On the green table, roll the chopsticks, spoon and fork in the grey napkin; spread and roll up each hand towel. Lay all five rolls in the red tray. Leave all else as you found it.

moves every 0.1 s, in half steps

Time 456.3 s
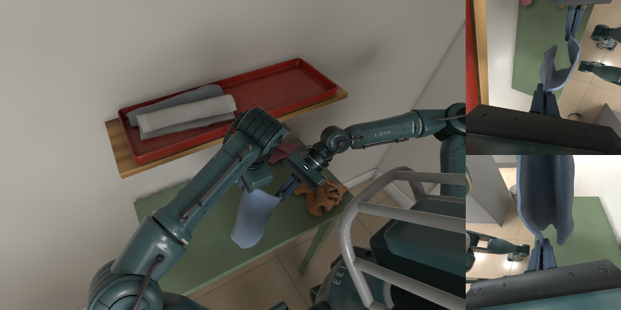C548 R528663354436568463440487579003e638619379 L502630344487596526542529414003e463598274

R535470512522520479500e521422451 L498522489
R535470512522520479500e517430451 L498522489496500502500
R536470510522520479500 L498522489496500502500
R537470513522520479500 L500520490494498501500
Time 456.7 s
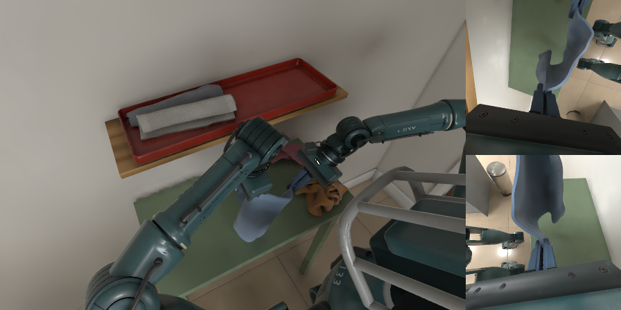C548 R536656356444582485450482585003e642603368 L502635342486596523542527413003e462599274

R533470513520516478500 L500520490494498501500
R525470513517512475500 L500520490
R523470513517510475500 L500518490497500501500
R524470511516510477500 L500518493494500501500
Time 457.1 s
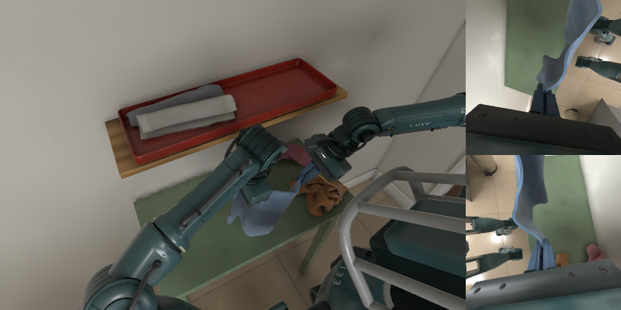C548 R542650359457590499455479587003e641594360 L502639340485597520543525413003e461600274

R524470511516510477500 L501520491494500501500
R523472513516510477500e481480482 L501518491494500501500
R513482506510508485500 L499510494
R505494503
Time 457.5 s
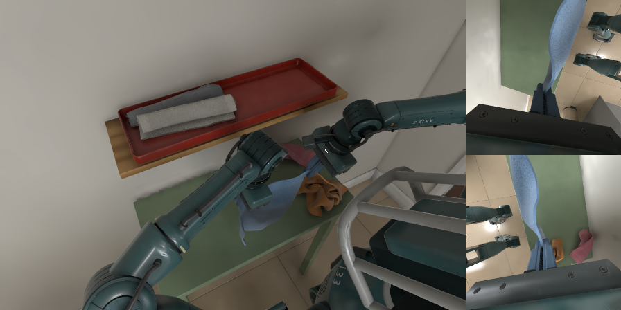C548 R546645361472595511458477588003e638589355 L502642338484597517543522412003e460601274

hold
R500500500
L500500500
hold
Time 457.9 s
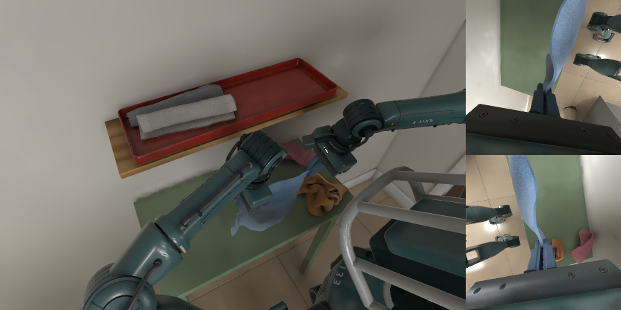C548 R546645361472595511458477588003e638589355 L502642338484597517543522412003e460601274

hold
R498502499 L500502500
hold
hold
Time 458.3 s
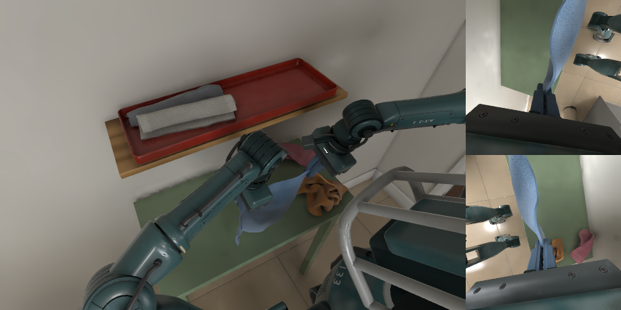C548 R546645361471595511457477588003e637589355 L502642338484597517543522412003e460601274

hold
hold
hold
hold
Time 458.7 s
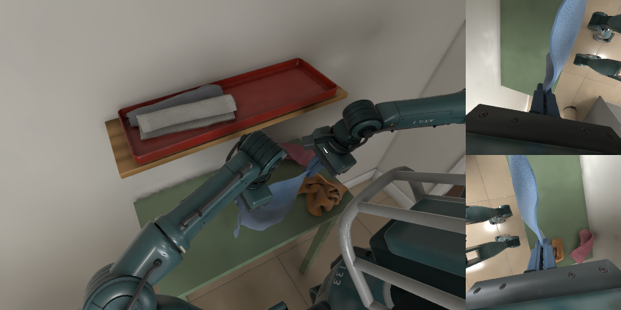C548 R546645361471595511457477588003e637589355 L502642338484597517543522412003e460601274

hold
hold
hold
hold
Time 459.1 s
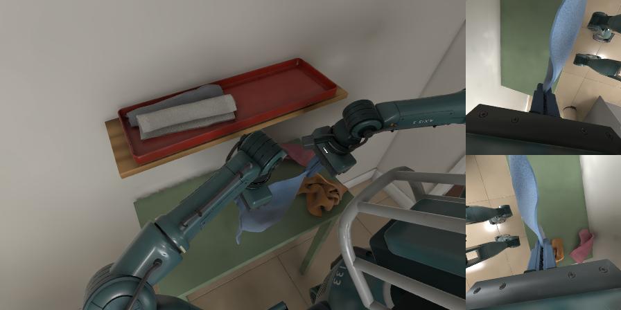C548 R546645361471595511457477588003e637589355 L502642338484597517543522412003e460601274

hold
hold
hold
hold
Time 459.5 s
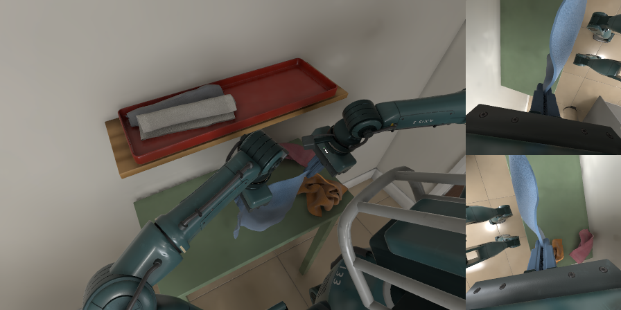C548 R546645361471595511457477588003e637589355 L502642338484597517543522412003e460601274

hold
hold
hold
hold
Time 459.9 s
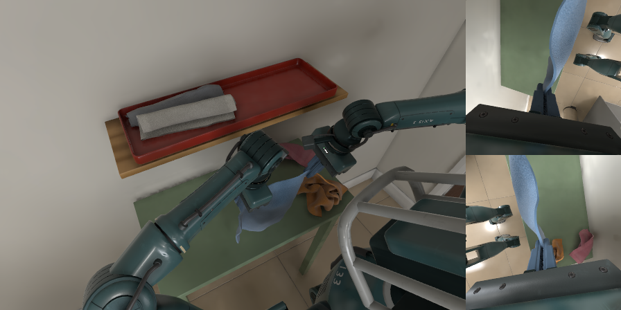C548 R546645361471595511457477588003e637589355 L502642338484597517543522412003e460601274

hold
hold
hold
hold
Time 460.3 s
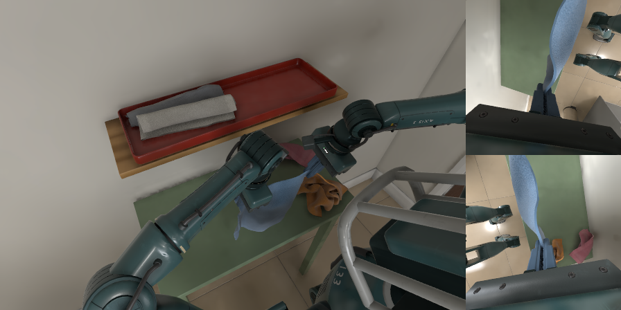C548 R546645361471595511457477588003e637589355 L502642338484597517543522412003e460601274

hold
hold
hold
hold
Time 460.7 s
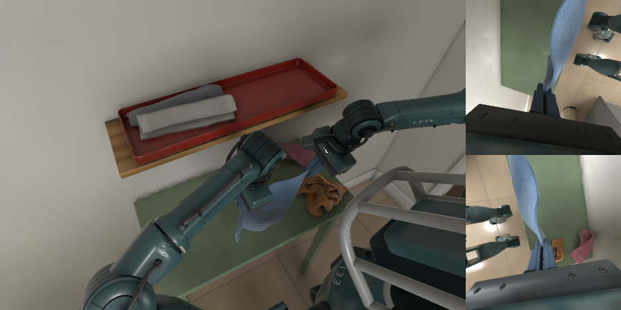C548 R546645361471595511457477588003e637589355 L502642338484597517543522412003e460601274

hold
hold
hold
hold
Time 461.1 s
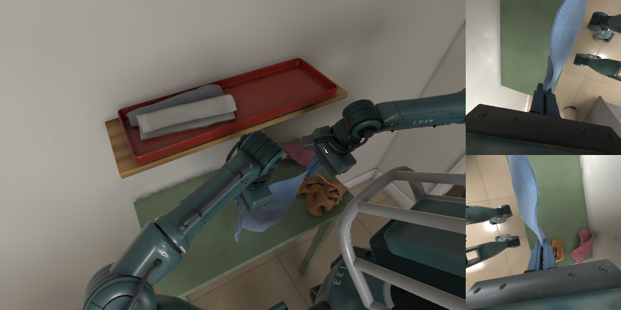C548 R546645361471595511457477588003e637589355 L502642338484597517543522412003e460601274

hold
hold
hold
hold
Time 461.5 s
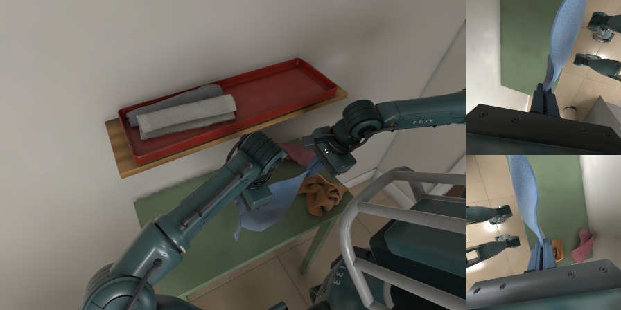C548 R546645361471595511457477588003e637589355 L502642338484597517543522412003e460601274

hold
hold
hold
hold
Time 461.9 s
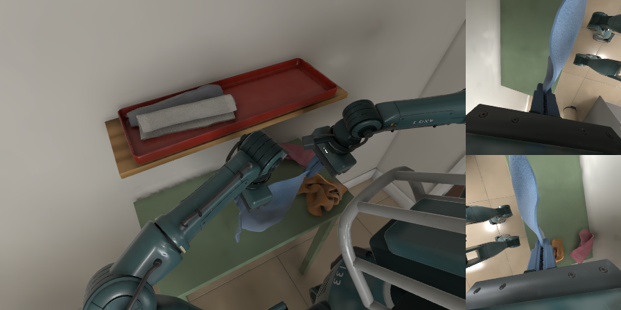C548 R546645361471595511457477588003e637589355 L502642338484597517543522412003e460601274

hold
hold
hold
hold
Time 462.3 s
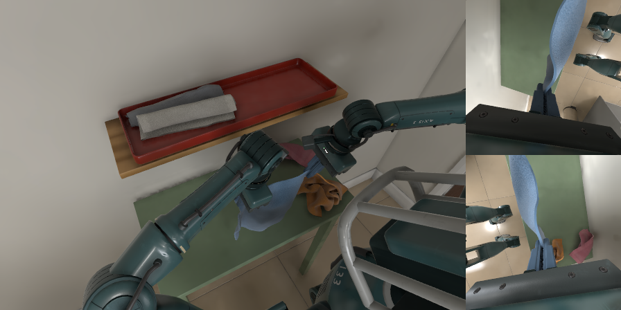C548 R546645361471595511457477588003e637589355 L502642338484597517543522412003e460601274

hold
hold
hold
hold
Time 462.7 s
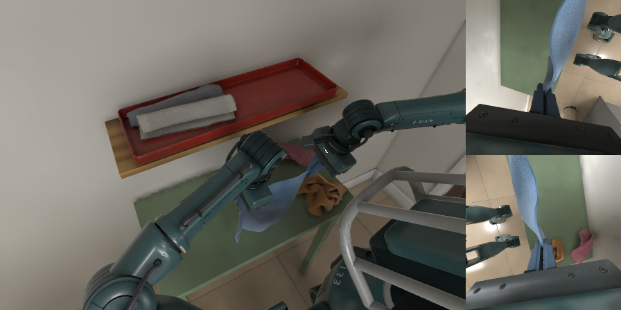C548 R546645361471595511457477588003e637589355 L502642338484597517543522412003e460601274

L500502500
R504510498499500497500 L499510494
R508520496499500494500 L496520488497500501500e497500491
R511524495 L495524487e497502491
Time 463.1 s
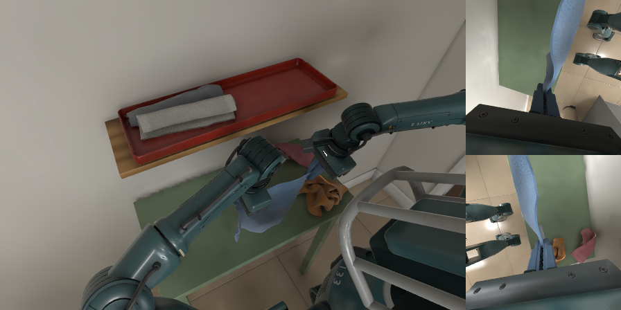C548 R547648360474596510457479588003e637589356 L501645337484597516543521412003e459601273

R509526497501502496500 L495524489497500501500
R502534504501502498500 L492534502499500502500
R491542516504500501500 L488544518502500504500
R487542525508500503500 L485542529505500503500
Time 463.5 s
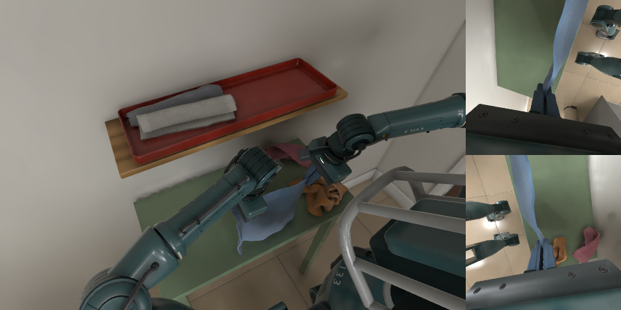C548 R547656362475596513457477587003e636590357 L499653338482597516543523412003e458604274

R487536530509500504500 L485536533508500503500
R485532529508500506500 L485532533511500505500
R484532530508500506500 L483532535511500505500
R486532531511500505500 L483532535509500504500
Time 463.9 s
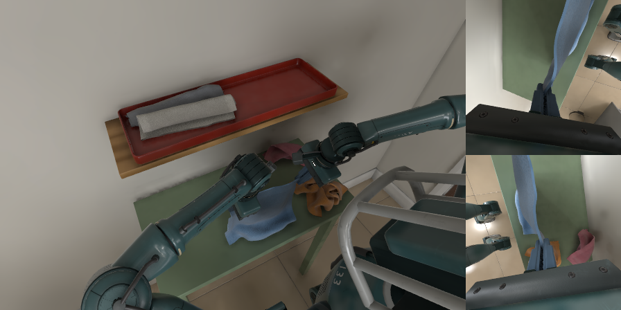C548 R544663369471594519458470586003e633591360 L496660346479595523542530414003e456607277

R486530531511500505500 L482532534509500504500e499506512
R485534533509500504500e483516522 L482534534508500506500
R483538535e481522528 L482536536507500505500
R481538538505500503500e478518521 L481540538505500503500
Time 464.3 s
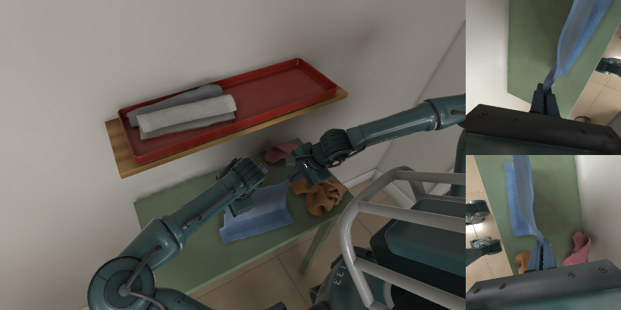C548 R541670375469592524459465584003e629594364 L492667353476593527541535416003e456609281

R481538535507500505500 L480540537506502502500
R482538534507500505500 L482538536508502503500
R482538536506500502500 L482540536507500505500
R482538536506502502500e478524521 L482540536505500503500
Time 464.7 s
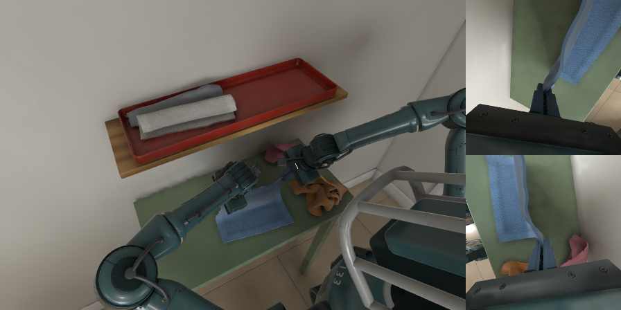C548 R536679384467590528459460582003e624597367 L488677362474591532540540417003e456613286

R482540536505502503500e484534530 L480540537506500502500
R481540538502500501500e482536529 L481540538502500501500
R483540539498500499500e479536527 L480542540498500499500
R481542538497500498500e483548532 L480546540497500498500
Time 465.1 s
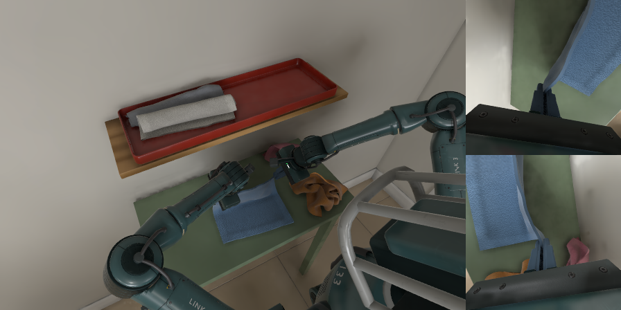C548 R532688392467590528460460582003e619605373 L484686370475591532540540418003e456617291

R480542540496500499500e485552533 L481546538497500498500
R482544541496500499500e480546525 L481546538
R483542539497500498500 L480544537496500499500
R485538533493500495500 L482540534492500497500
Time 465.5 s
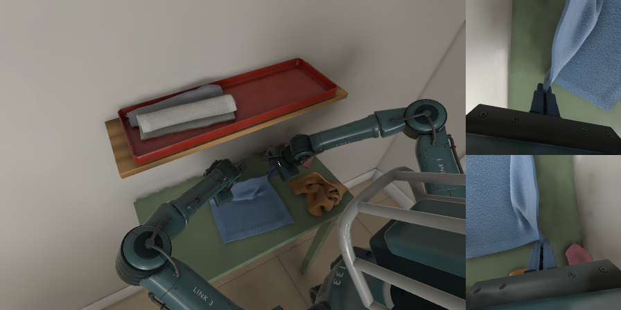C548 R528697400469592525459464584003e615615379 L480695378476593528541536416003e457623299

R485534529489500495500 L485536529489500495500
R486532527487500494500 L487534525487500494500
R486532527487500494500 L487534525486500493500
R488532528486500493500 L486536527486500493500
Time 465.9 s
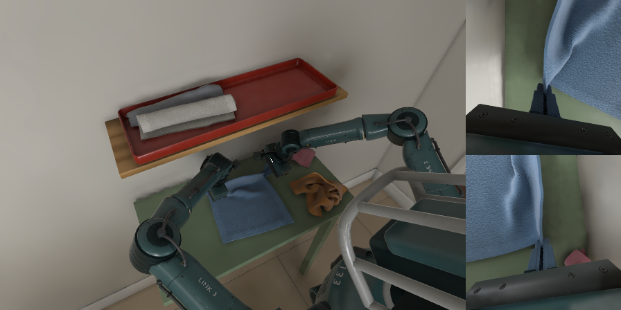C548 R525704406473595516457474587003e610624382 L477703384481596519543525413003e460629306

R489530526487500494500 L487534525487500494500
R491518516492500497500 L493520514
L498506503498500499500e505498506
L500498500
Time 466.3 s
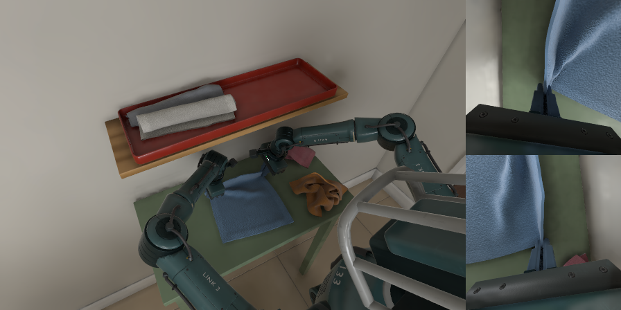C548 R524707409475596511457479588003e606630384 L476707387483597515543521412003e462633310

hold
hold
hold
R502498501
L497498501
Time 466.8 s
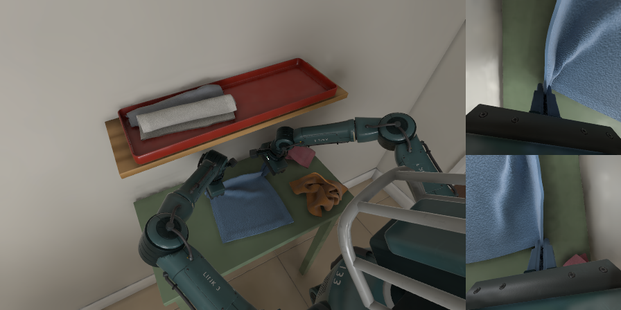C548 R524707409475596511457479588003e606629384 L476707387483597515543521412003e462632310

hold
hold
hold
R499500502500500500490 L493504510500500500490
R498502503500500500517 L488506518500500500517
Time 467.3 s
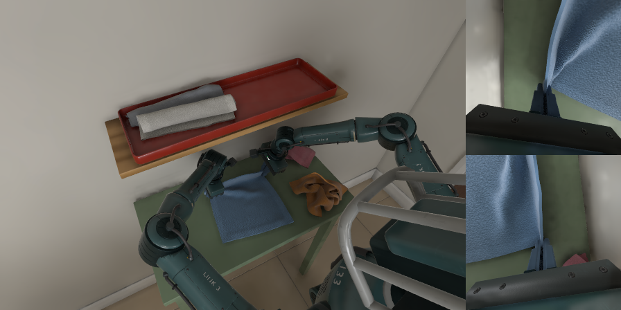C548 R524707409475596511457479588003e606629384 L475707388483597515543521412003e462633310

R497502505 L490504515
R498502506 L494500508
R499500504 L495500507
R498500506500500500504 L495502507500500500504
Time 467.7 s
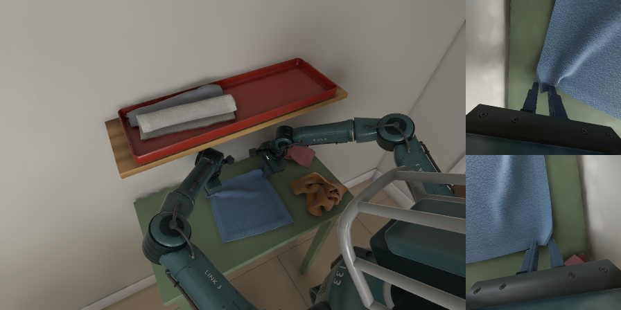C548 R523708410475596511457479588020e606630384 L473707390483597515543521412020e463634312

R493500514503500499500 L492502512503500499500
R488500521506502499500 L489500519506500502500
R487502525508502498500 L487500523508502503500
R489498524508502498506 L489496519507502500506
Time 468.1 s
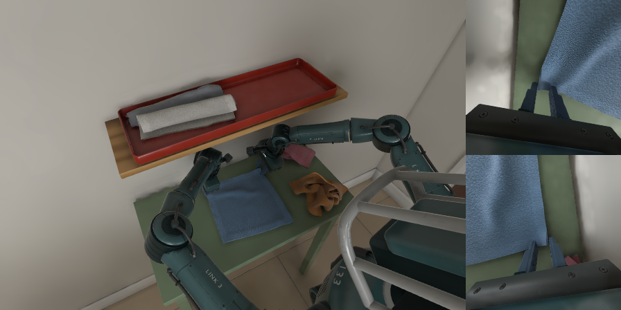C548 R521708414476596515457476587024e603631383 L471707394482597518543524413024e464635313

R492472512509502497500 L499474509507500500500
R496448492508502496500 L512452493506500499500
R508452457500506493500 L531454465499506494500e486464471
R519472426492508490500 L545472441491508492500
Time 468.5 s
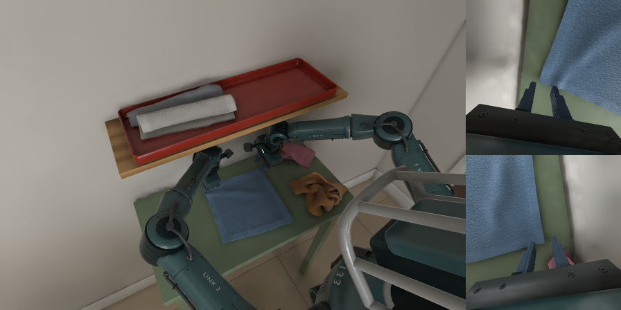C548 R520701414479596519458473587030e602625381 L472700394483596522542527413030e462631309

R525484410489510488500e507456486 L550482430488510492500
R526486409488510489500e506458485 L551484429488510492500
R524494415490510490500 L546492430488508492500
R527502422490510490500 L539502432488508492500
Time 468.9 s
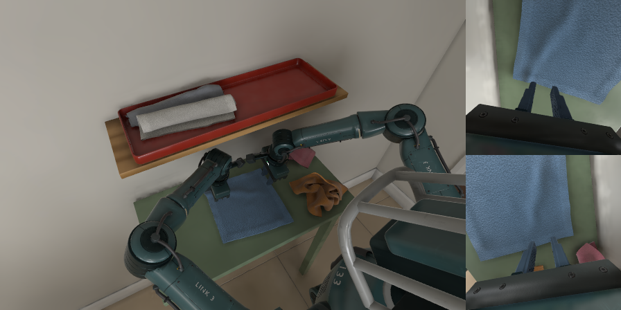C548 R526697395487598513463483591030e604617378 L483697379490598515537518409030e458627302

R526504423490508490500 L534504436488508492500
R525502425490508490500 L534504436487508494500e489494478
R525504425490508490500 L537504436487508494500e490492479
R524504429490506490500 L533504440490508493500e491496482
